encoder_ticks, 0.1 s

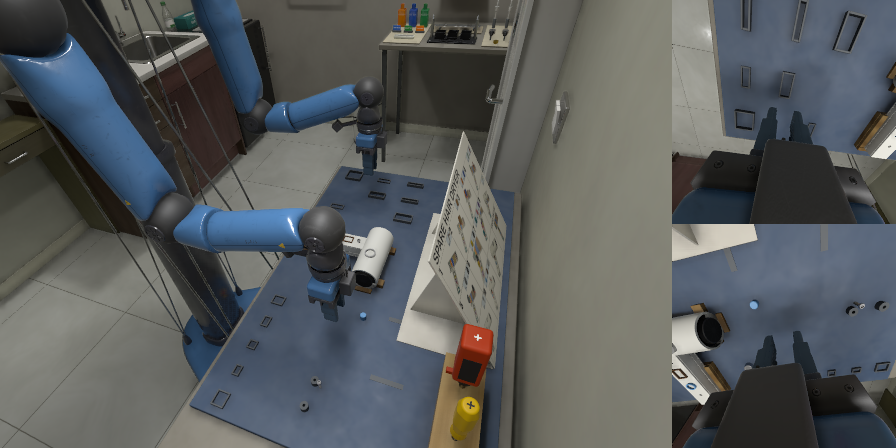R joints -2 9 95 1 -104 3, 489 -195 934, 0 2 -100, -1 -100 -2, 27. L joints 10 0 109 0 -109 -10, 424 275 953, 0 0 -100, -1 -100 0, 22. Torso joints 806. Base. Camera 691 -586 1566, -31 67 -68, 93 35 -8
2021,2147,3130,2060,868,2085,27,2159,2047,3290,2049,808,1931,22,806,0,0,2048

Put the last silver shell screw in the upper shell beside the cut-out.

2110,2157,3106,2053,882,1995,27,2159,2047,3290,2048,808,1931,22,806,0,0,2048
